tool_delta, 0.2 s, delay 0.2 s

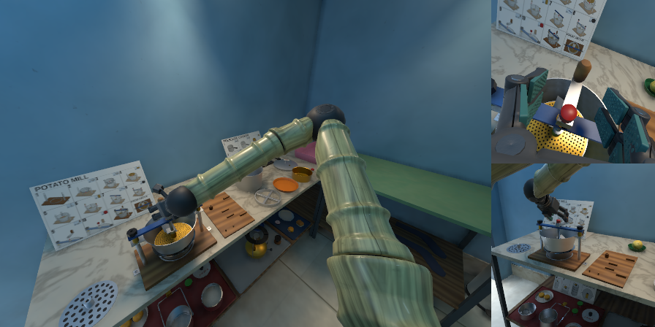R -316 439 499, -59 58 56, 68 -1 73, 75. Camera 674, 0 45 90, 100 0 0

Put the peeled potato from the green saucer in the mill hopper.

R509504490500500500499
